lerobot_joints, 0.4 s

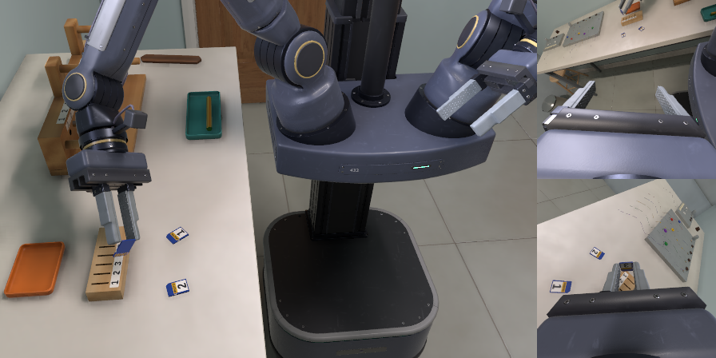R joints 59 15 2 108 67 44 12, 425 -489 893, 79 18 -59, 55 -64 54, 23. L joints -19 -3 -3 130 46 36 57, 340 20 1008, 26 -76 -59, -91 1 -41, 110. Torso joints 429. Camera 938 -331 1437, -75 8 -66, 9 100 1
{"right_j1.pos": 59.2, "right_j2.pos": 15.1, "right_j3.pos": 2.3, "right_j4.pos": 108.4, "right_j5.pos": 67.4, "right_j6.pos": 43.9, "right_j7.pos": 11.7, "right_grip.pos": 21, "left_j1.pos": -19.4, "left_j2.pos": -2.8, "left_j3.pos": -3.1, "left_j4.pos": 130.4, "left_j5.pos": 45.8, "left_j6.pos": 36.0, "left_j7.pos": 57.5, "left_grip.pos": 100, "t1.pos": 429.2}

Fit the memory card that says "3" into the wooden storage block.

{"right_j1.pos": 61.1, "right_j2.pos": 15.7, "right_j3.pos": 0.5, "right_j4.pos": 110.7, "right_j5.pos": 78.4, "right_j6.pos": 43.0, "right_j7.pos": 28.8, "right_grip.pos": 12, "left_j1.pos": -19.4, "left_j2.pos": -2.8, "left_j3.pos": -3.1, "left_j4.pos": 130.4, "left_j5.pos": 45.8, "left_j6.pos": 36.0, "left_j7.pos": 57.5, "left_grip.pos": 100, "t1.pos": 429.2}
